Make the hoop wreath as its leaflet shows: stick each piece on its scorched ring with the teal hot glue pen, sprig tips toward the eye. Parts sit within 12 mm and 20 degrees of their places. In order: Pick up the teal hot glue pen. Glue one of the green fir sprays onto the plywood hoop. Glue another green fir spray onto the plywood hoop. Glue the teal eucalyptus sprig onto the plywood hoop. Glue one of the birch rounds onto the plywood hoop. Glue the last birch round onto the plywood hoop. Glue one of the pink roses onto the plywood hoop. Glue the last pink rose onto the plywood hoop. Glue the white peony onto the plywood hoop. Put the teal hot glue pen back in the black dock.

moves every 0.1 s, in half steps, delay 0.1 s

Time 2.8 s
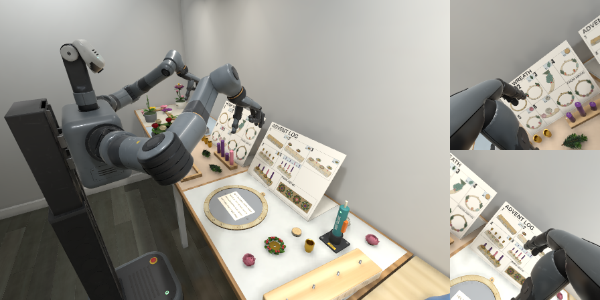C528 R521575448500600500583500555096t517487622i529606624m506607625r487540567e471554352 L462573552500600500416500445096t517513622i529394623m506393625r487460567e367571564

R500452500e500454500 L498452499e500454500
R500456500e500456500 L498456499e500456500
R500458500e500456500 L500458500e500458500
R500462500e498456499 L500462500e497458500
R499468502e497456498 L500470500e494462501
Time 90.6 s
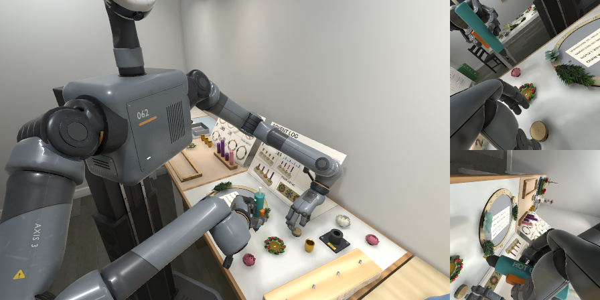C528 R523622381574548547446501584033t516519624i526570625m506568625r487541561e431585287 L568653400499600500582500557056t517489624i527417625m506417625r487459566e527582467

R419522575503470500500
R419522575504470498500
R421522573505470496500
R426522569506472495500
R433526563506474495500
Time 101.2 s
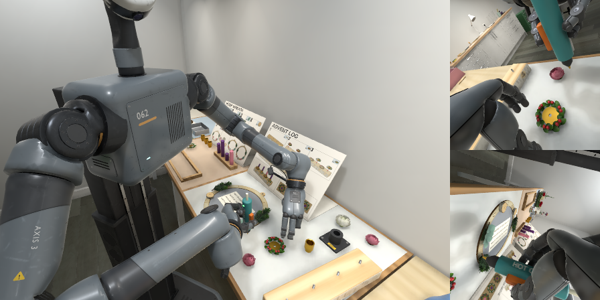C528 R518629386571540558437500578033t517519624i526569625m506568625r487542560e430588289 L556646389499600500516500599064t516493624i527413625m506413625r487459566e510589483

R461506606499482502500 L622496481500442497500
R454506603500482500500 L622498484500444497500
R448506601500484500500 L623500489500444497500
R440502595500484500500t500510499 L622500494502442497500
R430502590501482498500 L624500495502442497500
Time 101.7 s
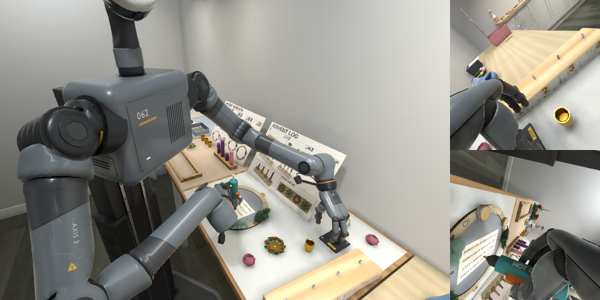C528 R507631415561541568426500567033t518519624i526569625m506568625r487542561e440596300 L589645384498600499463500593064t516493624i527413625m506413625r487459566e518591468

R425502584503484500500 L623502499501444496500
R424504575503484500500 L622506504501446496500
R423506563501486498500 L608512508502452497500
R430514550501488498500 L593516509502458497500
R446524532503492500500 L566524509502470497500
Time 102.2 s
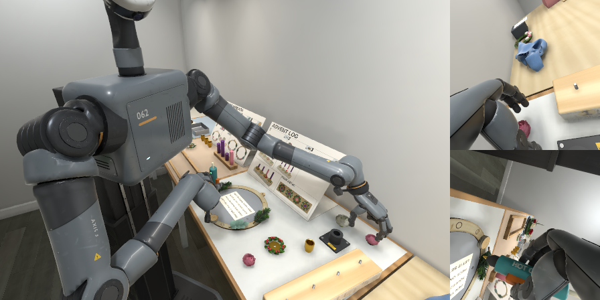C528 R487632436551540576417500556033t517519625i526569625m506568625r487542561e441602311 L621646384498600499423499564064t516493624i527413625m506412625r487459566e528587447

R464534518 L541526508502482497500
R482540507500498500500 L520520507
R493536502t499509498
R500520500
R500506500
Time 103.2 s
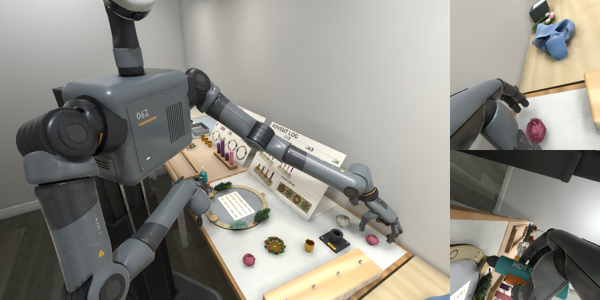C528 R479642441548539579415500552033t516519624i526569625m506568625r487542561e440604314 L631654386500600500414500551064t516493624i527413625m506412625r487459566e533582436

R500500497 L499532502
L500518500
hold
hold
hold
Rt501516497i500493498m500494498
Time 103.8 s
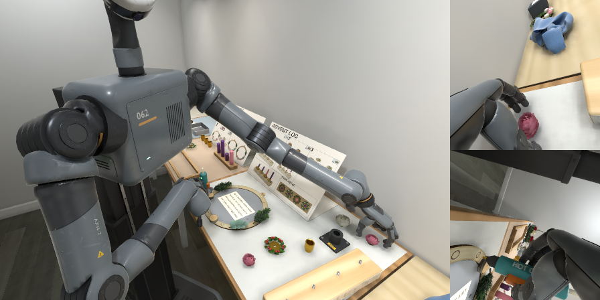C528 R479642440548539579415500552033t516519624i526569625m506568625r487542561e439604313 L631659386500600500414500551064t516493624i527413625m506412625r487459566e532581431

Rt502525494i499489497m500489496r500500499
Rt503532491i499485496m500486495r500500498
Ri499485496m500486495r500501497
Rt503526492i499485496
Rm500487495r500501498
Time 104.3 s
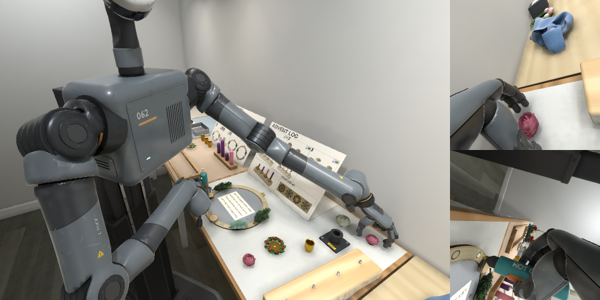C528 R479642440548539579415500552025t517525623i525567625m506565625r487542559e439604313 L631659386500600500414500551064t516493624i527413625m506412625r487459566e532581431

Rm500488495
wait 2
R500498500t502520495i499490497m500491496r500500499 L500500500t500495500i500504500m500505500
R500496500t502515496i500492498m500493497
R500494500t501512498i500493499m500494498 Lt500495500i500504500m500505500
R500492500t501510498i500494499m500495498 Lt500496500i500505500m500505500
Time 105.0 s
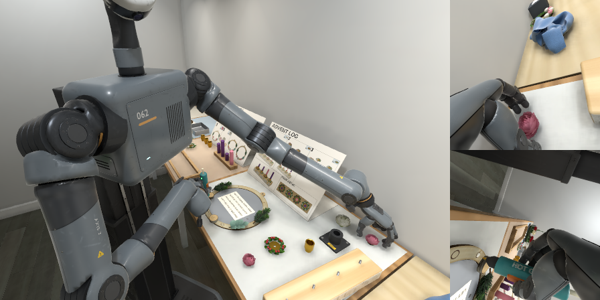C528 R479642440548539579415500552026t517524624i525568625m506566625r486543557e439604313 L631659386500600500414500550057t516490624i527416625m506416625r487459566e532581431

R500480503t500510498m500496498 Lt500496500m500506500
R504468501t501510498i500495498 Lt500496500i500505500m500506500
R518466483499504502500i500495499m500496499r500500501 Lt500496500i500505500m500506500
R534474461499510502500t501510499i500495499r500499501e491488476 Lt500496500i500505500m500506500
R551484438499514502500t500509499i500495499m500496499r500499502e490482463 Lt500496500i499506500m500506500
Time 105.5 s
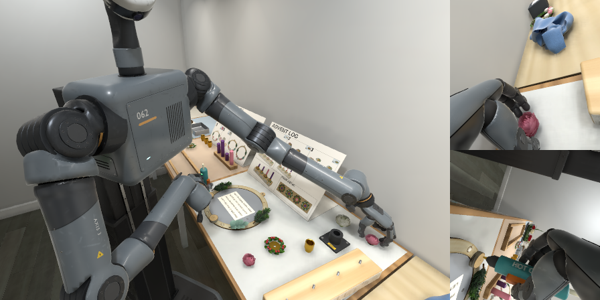C528 R480636439549540578415500553032t517520624i526569625m506568625r486543557e440603312 L631659386500600500414500551044t517484624i526423625m506425625r487459566e532581431

R565492423497516500500r500499502e493474455 Lt500496500i499506500m500506500
R574494413497518500500e496470452 Lt500501500i499506500m500501499
R576494412499520502500r500500502 L500496500t500499500i500501500m500502499
R576496412500520500500 L500480500t501494499i500501499m500503499r500500499
R576494412501520498500 L500460500r500500497
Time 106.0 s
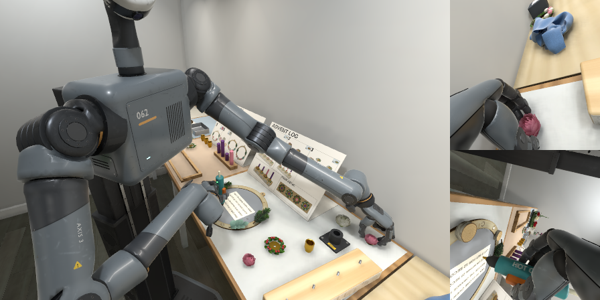C528 R498633419559542569424500565033t516519624i526569625m506568626r487542559e438596300 L631659386500600500414500551037t516483624i526430625m506430625r487459566e532581431

R577494410501520498500 L499450502m500503499
R574494413501520498500r500499501 L499448502i500502500r500500497
R571492418501518498500 L499466502t500496500
R562492427501516498500t501509498
R549494441501514498500
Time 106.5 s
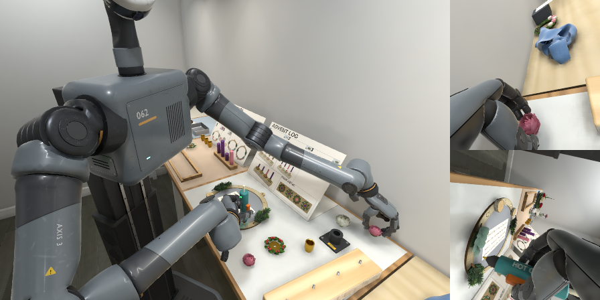C528 R518631395571540558437500578033t516519624i526569625m506568626r487541561e436590292 L631648386501600500414501550034t517481624i526430625m506430625r487459562e531584440

R534496461500510497500
R517496480
hold
R500498500
hold
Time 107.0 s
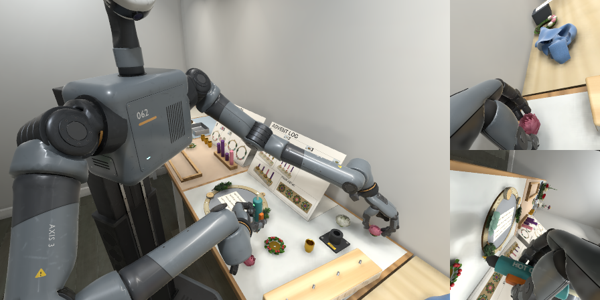C528 R527630386576539552443500582033t517519624i526569625m506568626r487541561e436588291 L631648387500600500414500550034t517481624i526430625m506431624r487459562e531584440

R500500500 L500496497
L498476499
L496456502
L477452510
L454462518502496501500t499496499i500502500m500504500r500499499
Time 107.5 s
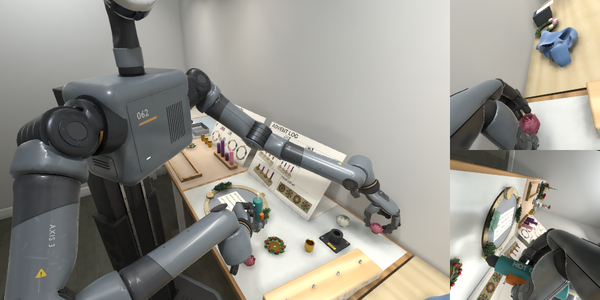C528 R527630385576539552443500582033t517519624i526569625m506568626r487541561e436588291 L630643386500600500414501551033t517480624i526430625m506431624r487459562e531584442

L424480528502494501500
L398496536500492500500
L383508543500490500500
L381512543500490500500
L379516542500492503500
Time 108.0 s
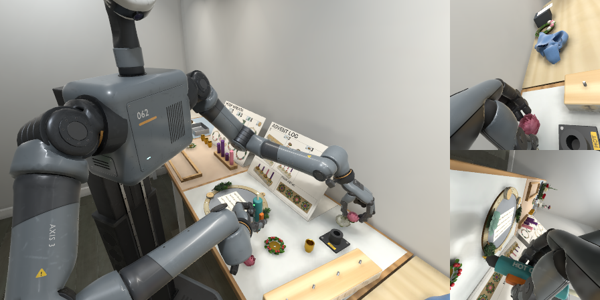C528 R527630386576539552443500582033t517519624i526569625m506568626r487541561e436589291 L609639394501600500411501545032t516480623i526431625m506432625r487458561e516595461

L379516542500492503500
L381516543502490501500
L379518545502490501500e398508556
L378518544500490503500e395498554
L379516542500490503500
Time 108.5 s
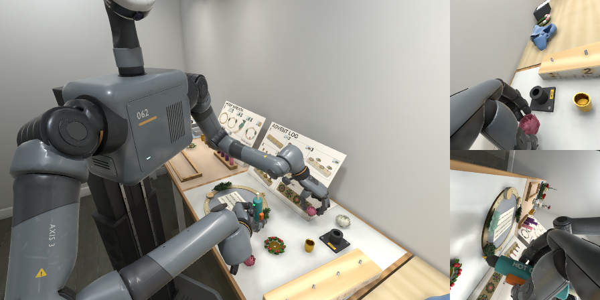C528 R527630386576539552443500582033t517519624i526569625m506568626r487541561e436589291 L577643406501600500407501537032t516480623i526431625m506432625r487458561e489602478

L379514542500490503500
L379514542502490501500
L379514542502490501500
L379512542500492503500
L379512542499492502500e379436525
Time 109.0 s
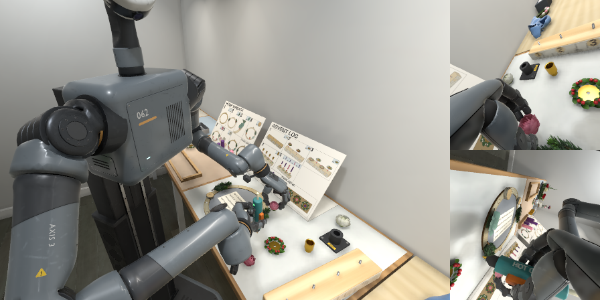C528 R527630386576539552443500582033t517519624i526569625m506568626r487541561e436589291 L546646418501600500404501527032t516480623i526431625m506432625r487458561e457596488

L378512544500490500500e378422516
L378510544502490501500
L383508540502492501500
L403508533500492500500
L424508525499494502500t501495500i500502500m500503499e468424523
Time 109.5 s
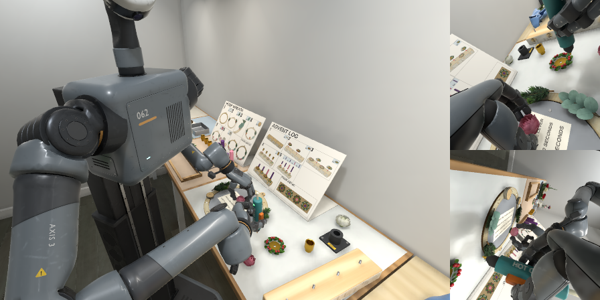C528 R527630386576539552443500582033t517519624i526569625m506568626r487541561e436589291 L514648429501600500402501519031t516480623i525431625m506432625r487458561e425575491

L436508522499496502500e546430582
L438508523499496502500e593432606
L421510533499492502500e610428597
L403514537500490500500e603438572
L410522530500492500500e575466541
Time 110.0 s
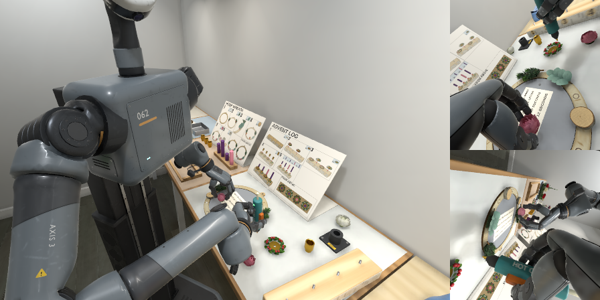C528 R527630386576539552443500582033t517519624i526569625m506568626r487541561e436589291 L494650436500600500401500513031t517479624i525432625m506432625r487458561e435555508

L433530520e551498518
L464536511e534520505
L491538506499498502500e526528502
L500524503e516520499
Le506506499
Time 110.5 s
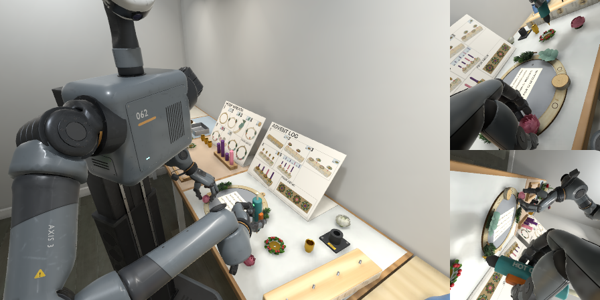C528 R526630386576539552443500582033t517519624i526569625m506568626r487541561e436589291 L480658441501600500400501509030t517479624i525432625m506432625r487458561e448554514

L498502499502500501500
hold
hold
R502480494 Lt500497500
R506458485 Lt500499500i500501500m500501500
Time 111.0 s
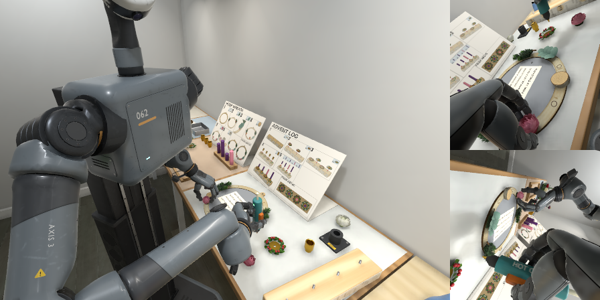C528 R526630386576539552443500582033t517519624i526569625m506568626r487541561e436589291 L480659441500600500400500509030t517479624i525432625m506433625r487458561e449555513

R513438462 Lt500500499i500499500m500499500
R519426444 Lt500501500i500498500m500498500
R524420431 Lt500502500i500497500m500498500
R527416427e497456468 Lt500502500i500497500m500497500
R524418431e499456472 Lt500505500i501493500m500492500r500500501
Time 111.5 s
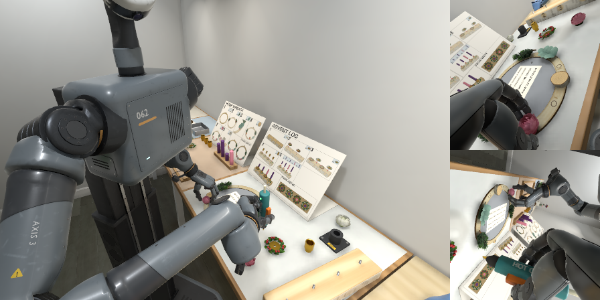C528 R530614374576539552443501582033t517519624i526569625m506568626r487541561e435581284 L480659441500600500400500509034t516481624i526430625m506431625r487458561e449555513

R522424437e498464479 L500496500t500509500i501489500m500486500r500501503
R519440452e501474486 L500480500t500513500i501486500m500485500r500501504e523488510
R512458467e502482491 L501464498500502500500t500509500r500501504e541482515
R508478483 L510456487498508499500t500504500e552482514
R504492495 L516458472500518497500e559492511
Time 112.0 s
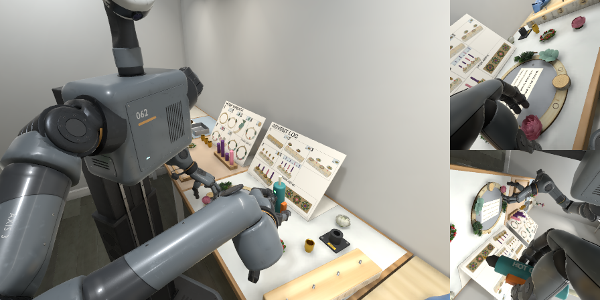C528 R535596360576539552443501582033t517519624i526569625m506568626r487541561e434572279 L479655441500600500400500510062t516493624i527415625m506414625r487460565e453553515

L528474449501536496500e562514504
L541490425499550494500e554532498
L550498405499562494500e550548490
L556502392500572493500e558560483
L559502384500576490500e572566474
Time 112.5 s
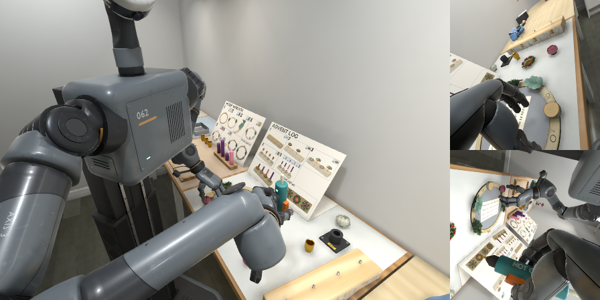C528 R535595359576539552443501582033t517519624i526569625m506568626r487541561e434572279 L488649425504600499411504545064t516494624i527413625m506413625r487460566e468558515

L563498382500578490500e592564464
L563496382502578491500e613558452
R500500500502500501500 L562494384504576491500e631546438
L560492385506574489500e642528423
L557490390506572489500e636512414
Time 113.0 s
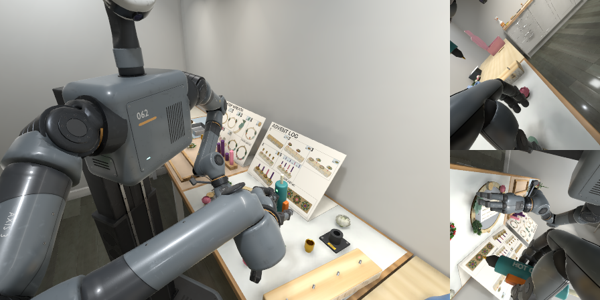C528 R535595359576539552443500582033t517519624i526569625m506568626r487541561e434572279 L504649395513599496462508592064t516494624i527413625m506413625r487460566e494575504

L550494403506564492500e616502414
L542500417505554494500e599492417
L530510440504540495500
L520522463502524497500
L510518483500510500500
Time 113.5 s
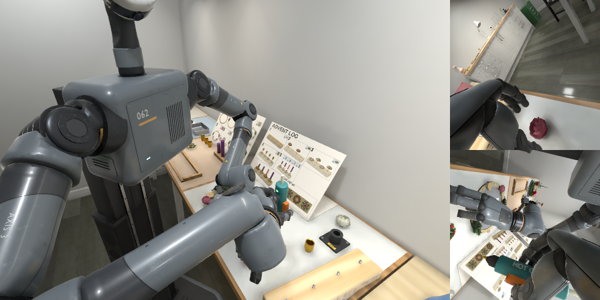C528 R536596359575539553443500582033t517519624i526569625m506568626r487541561e434572279 L517649371518598494516503599064t516494624i527413625m506413625r487460566e523575482

hold
L498500499498500499500
hold
hold
L500518503
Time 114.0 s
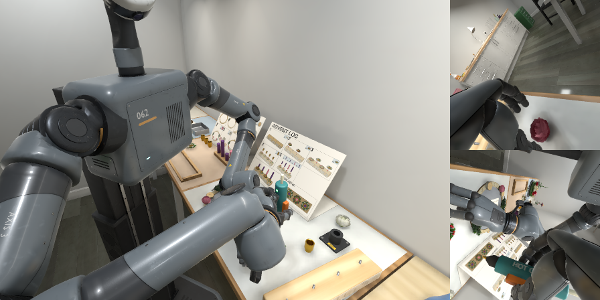C528 R535595359575539553443500582033t517519624i526569625m506568626r487541561e434572279 L518652369519598493521503598064t516494624i527413625m506413625r487460566e525576479

L502536507
L502542504
L502534501500502500500
L500520500
hold
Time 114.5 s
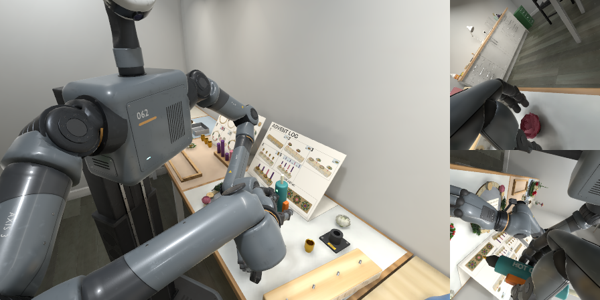C528 R535595359575539553443500582033t517519624i526569625m506568626r487541561e434572279 L518659369519598493521503598064t516494624i527413625m506413625r487460566e523579479

hold
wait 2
R500500500 L499500502
Lt500495500i500504500m500505500
hold
Lm500505500
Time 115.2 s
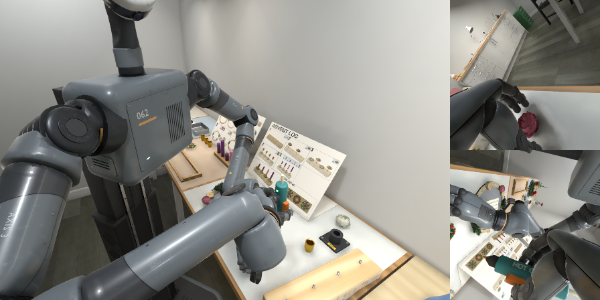C528 R536596359575539553443500582033t517519624i526569625m506568626r487541561e434572279 L518660369519598493522503598062t516493624i527414625m506414625r487460566e523579478

Lt500496500i500504500m500505500
Lt500496500i500504500m500505500
Li500505500m500505500
Lt500496500i500505500m500505500
Lt500496500i499506500m500505500
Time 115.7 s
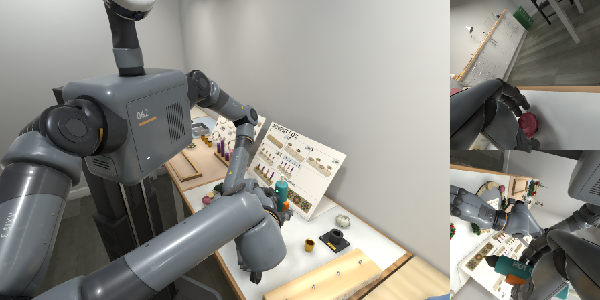C528 R536596359575539553443500582033t517519624i526569625m506568626r487541561e434572279 L518660369519598493522503598048t516486624i526421625m506423625r487460566e523579478

Lt500496500i499506500m500505500
Lt500496500i499506500m500505500
Lt500495500i499506500m500505500
Lt501500500i499507500m500501500
Lt501497499i500502499m500502499
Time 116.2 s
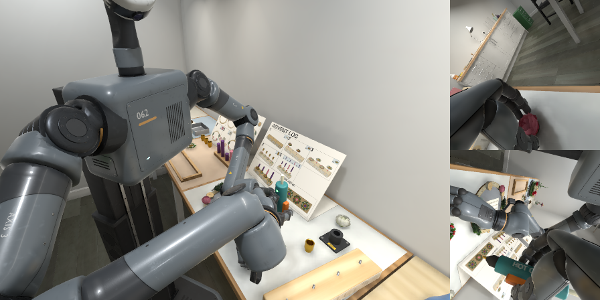C528 R536596359575539553443500582033t517519624i526569625m506568626r487541561e434572279 L518660369519598493522503598036t516482624i526429625m506429625r487460566e523579478

Lt501495499r500500498
L500488500t500492499i500502499m500503499r500500497
L500468500t500494500r500500497
L500454500r500500497
L500446500
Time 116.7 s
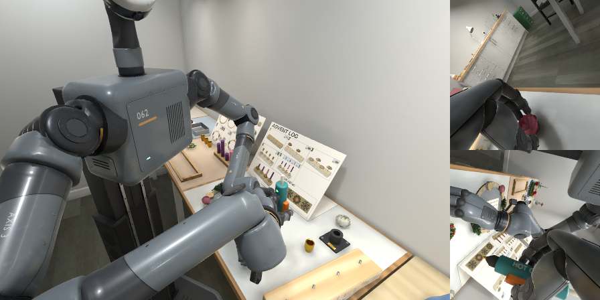C528 R536596359575539553443500582033t517519624i526569625m506568626r487541561e434572279 L518657369519598493522503598034t517481624i526430625m506430625r487460564e524578479

L500456500
hold
L500496500
hold
hold
L509484514499498502500
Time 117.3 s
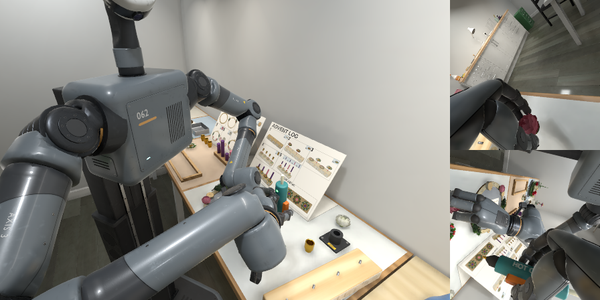C528 R536596359575539553443500582033t517519624i526569625m506568626r487541561e434572279 L518649369519598493522503598033t517481624i526431625m506431624r487460562e526574480

L526470532499496502500
L556466549500494500500
R498498503 L581468555500492500500
R493496510500498500500 L603476536500490500500
R487498518500496500500 L612488506500488500500
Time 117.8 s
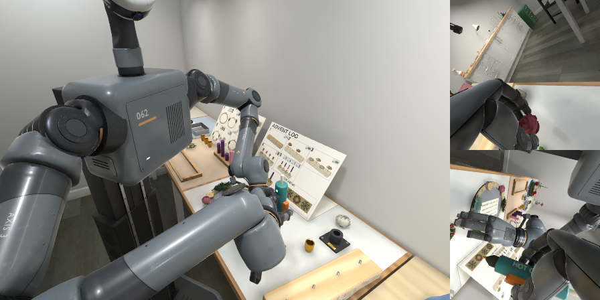C528 R535595359575539553443500582033t517519624i526569625m506568626r487541561e434572279 L529642379519598493517504598032t517480624i526431625m506431624r487460562e527561488

R475512531499492502500 L609498471502488501500
R465530544499488502500 L595506449500490500500
R455546557499486502500e501516508 L566510445501492498500
R447554568499484502500e502520511 L539510454501494498500
R442558571499482502500e502526517 L516506475
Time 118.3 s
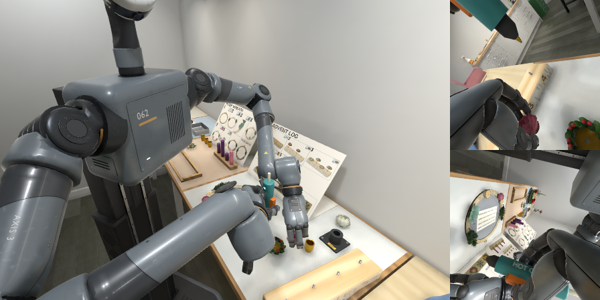C528 R528601369570540558436500577033t517519624i526569625m506568626r487541561e434575280 L555642372519598495508503600032t517480624i525431625m506431624r487460562e535558478

R438560576499482502500e504532521
R438560576500482500500e505532524
R439558575500480500500 Lt499495499i500503500m500503500r500499499
R441560573500480500500
R442558574501482498500
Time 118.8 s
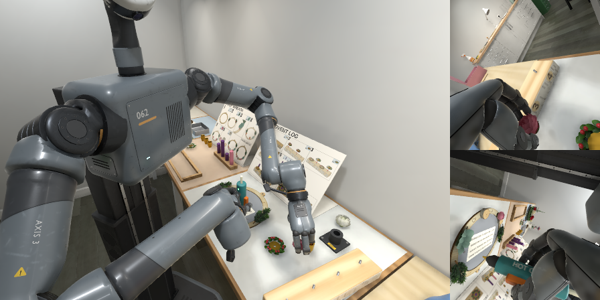C528 R512617389559541569424500565033t517519624i526569625m506568626r487541561e436583286 L557643369519598496507503600032t516480624i525432625m506432624r487459561e536559475

R446558569501484498500
R450558560501484498500
R462558544501488498500
R477556528500492500500e505520524
R488550513e505514516
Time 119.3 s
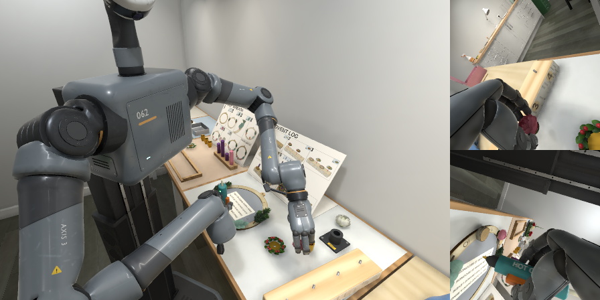C528 R498634407549539578415500553033t517519624i526569625m506568626r487541561e437593295 L557643369519598496507503600031t516479624i525432625m506432625r487459561e536559475

R498538503
R500522500
hold
hold
Lt502496499
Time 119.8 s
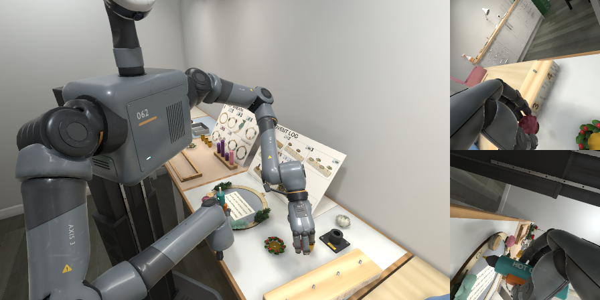C528 R497642409548539579415500552033t517519624i526569625m506568626r487541561e437595298 L557643368519598496507503600030t516479624i525432625m506432625r487459561e536559475

Rt500512499m500494498
Rt501521496i500491498m500491496
Rt502529492i499487496m500487494r500500499
Rt503531491i499485496m500485494r500501498
Rt503528492i499485496r500501497
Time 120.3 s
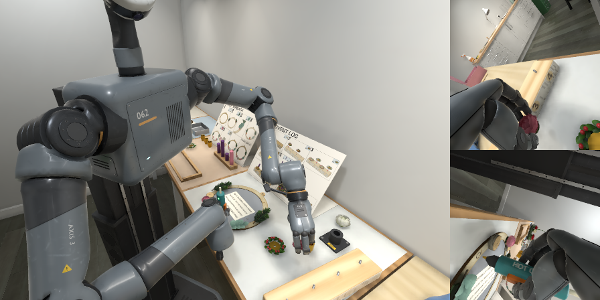C528 R497642408548539579415500552028t516523624i525568625m506567625r487541561e437595298 L557643368519598496507503600030t517479623i525432625m506432625r487459561e536559475

Rt503525492
Rr500501498
hold
Lt499496499
hold
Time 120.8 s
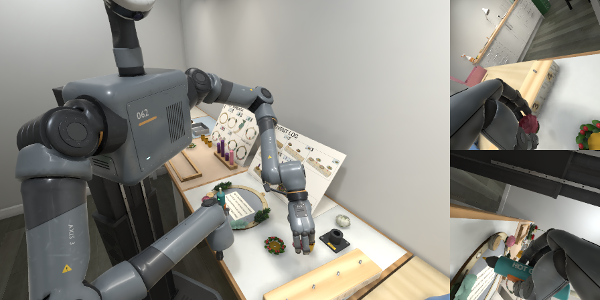C528 R497642408548539579415500552024t516525623i525567625m506565624r486543557e437595298 L557643369519598496507503600030t517479623i525432625m506432625r487459561e536559475

hold
R500498500t502520495i499490497m500490496r500500499
R500496500t501515496i500492498m500492497
R500494500t501512498i500494499m500494498
R500492500t501511498i500495499m500495498
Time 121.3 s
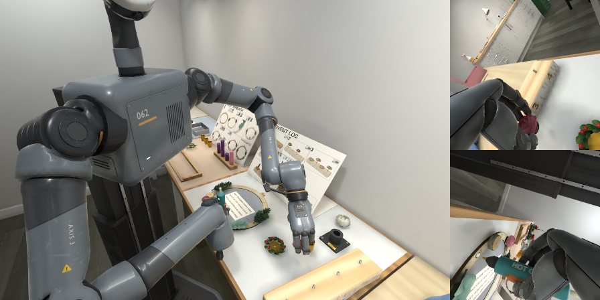C528 R497642408548539579415500552027t516523624i525567625m506566625r486543556e437595298 L557643369519598496507503600030t516479623i525433625m506432625r487459561e536559475

R498480499t501511498i500495499m500495498
R502466494500502500500t501511498i500495499m500496498
R512462474500506500500t501510498i500495499r500500501
R523464450500508500500t501510498r500499502 L497498500
R533470425499514502500t500509499i500495499 L487496508
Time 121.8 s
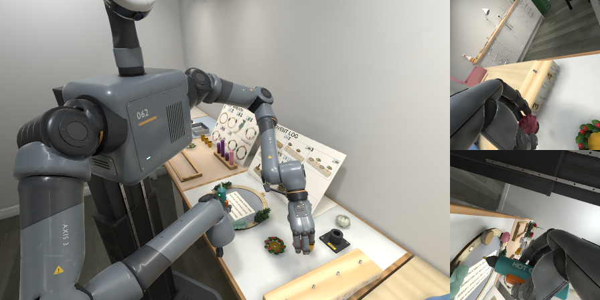C528 R499635405550540577416500554032t517520624i526569625m506568625r486543557e437593295 L557643369519598496507503600030t516479623i525433625m506432625r487459561e536559475

R544472408499518502500m500496499r500499502 L472494517500498500500
R547474400499518502500i500496499e476462462 L455498531500496500500
R548476399499518502500r500500502e478462466 L436506542500496500500
R551476398500520500500e476466472 L423514553500496500500t501497500m500502499
R551474398501520498500 L415516557500494500500
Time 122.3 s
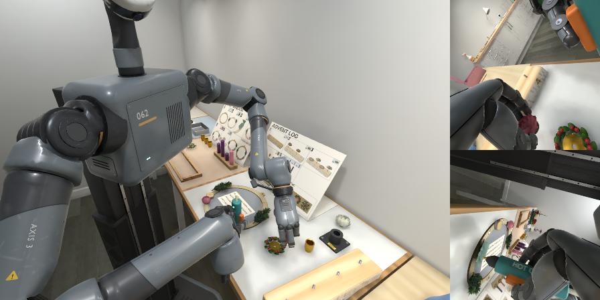C528 R511628379561542567426500567033t516519624i526569625m506568625r487542560e430583285 L546643376519598496504503600030t516479623i525433625m506432625r487459561e531561483

R549472397501520498500 L411518559500494500500
R548474399501520498500r500499501 L409516559500494500500e439508555
R545474406501518498500 L407514561500494500500
R542476414501516498500t501509498 L406514562500494500500
R532480434501512498500e496484492 L409514562502494501500
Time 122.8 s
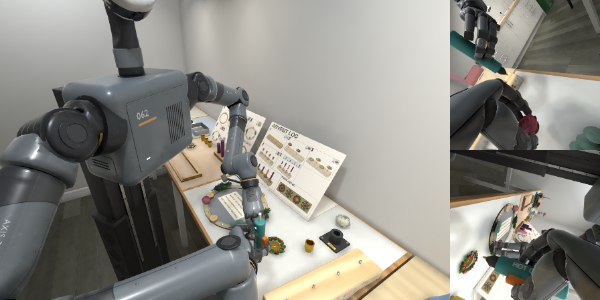C528 R524620352572540556439500579033t516519624i526569625m506568625r487541561e425577281 L522647392520598497498504600030t517479623i525433625m506433624r487459561e515564498

R521486456501510498500e499488494 L411514559502496501500
R512492477e500494497 L417516555500496500500
L427520548500496500500
L444528538500496500500
R499500502 L464534525
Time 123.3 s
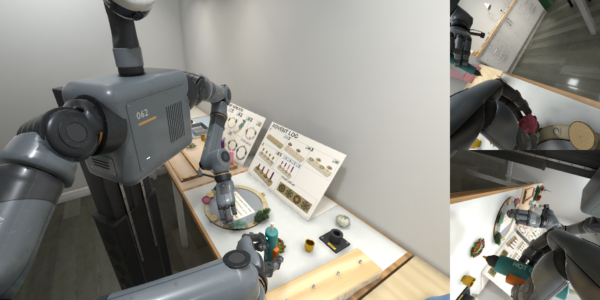C528 R528618343576539552443500582033t517519624i526569625m506568625r487541561e425575280 L500651406519598498493503600030t517479623i525433625m506433624r487459561e495562509

L480536513
L495534504
L500522500
hold
hold
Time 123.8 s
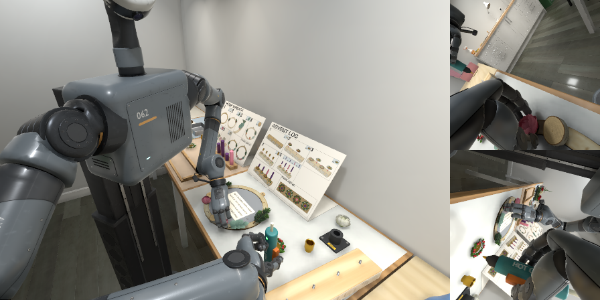C528 R528618343576539552443500582033t517519624i526569625m506568625r487541561e424575280 L497659409520598498493504600030t517479623i525433625m506433624r487459561e488566510

hold
hold
Lt500498500i500501500m500501500
R499498502 Lt500501500i500501500m500500501
R498498503 Li500499500m500499500
R498498503 Lt500502500i500498500m500498500
